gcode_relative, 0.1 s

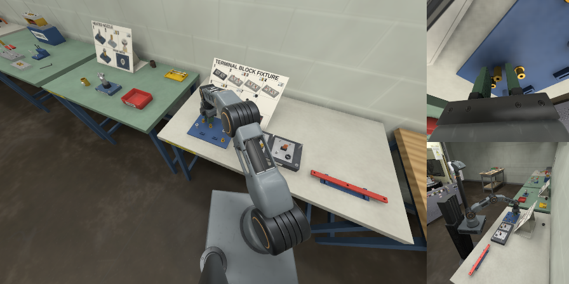R 602 262 36, 1 0 -100, -81 -59 0, 30. Base. Camera 10 174 671, 55 6 -83, 10 -99 0

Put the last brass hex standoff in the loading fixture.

G4 P0
